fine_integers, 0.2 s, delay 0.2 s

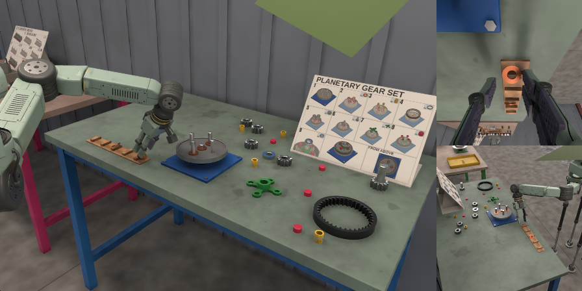R 743 10 50, 8 53 -84, -99 15 0, 41. Base. Camera -124 -720 600, 80 42 -44, 47 -88 1
74293,1009,5046,-17365,20246,5037,4073,0,0,0

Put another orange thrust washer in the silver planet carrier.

73831,1179,4741,-17184,20183,5130,4073,0,0,0
